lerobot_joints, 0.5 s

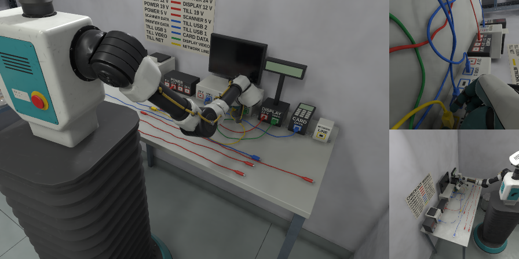R joints 32 23 65 63 -63 -116, 630 -329 38, 69 -9 -72, 13 99 0, 13, tips 16 26 124, 15 66 125, 7 43 66, -10 41 59, -21 40 53. Torso joints 433. Base. Camera -455 -552 695, 75 29 -59, 38 -92 3
{"j1.pos": 31.6, "j2.pos": 22.6, "j3.pos": 64.8, "j4.pos": 63.1, "j5.pos": -63.5, "j6.pos": -115.6, "grip.pos": 14, "thumb_x.pos": 16.3, "thumb_y.pos": 26.0, "thumb_z.pos": 124.1, "index_x.pos": 15.3, "index_y.pos": 66.2, "index_z.pos": 125.2, "middle_x.pos": 6.6, "middle_y.pos": 42.7, "middle_z.pos": 66.0, "ring_x.pos": -9.7, "ring_y.pos": 41.1, "ring_z.pos": 59.1, "little_x.pos": -21.2, "little_y.pos": 39.8, "little_z.pos": 53.0, "t1.pos": 432.6, "forward.pos": 0.0, "left.pos": 0.0, "turn_left.pos": 0.0}

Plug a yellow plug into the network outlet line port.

{"j1.pos": 30.3, "j2.pos": 23.2, "j3.pos": 68.4, "j4.pos": 62.8, "j5.pos": -64.4, "j6.pos": -113.2, "grip.pos": 12, "thumb_x.pos": 15.7, "thumb_y.pos": 27.3, "thumb_z.pos": 124.1, "index_x.pos": 14.9, "index_y.pos": 66.6, "index_z.pos": 125.0, "middle_x.pos": 6.7, "middle_y.pos": 42.7, "middle_z.pos": 72.5, "ring_x.pos": -9.7, "ring_y.pos": 40.7, "ring_z.pos": 63.3, "little_x.pos": -20.7, "little_y.pos": 39.1, "little_z.pos": 57.9, "t1.pos": 432.6, "forward.pos": -0.1, "left.pos": 0.0, "turn_left.pos": 0.0}
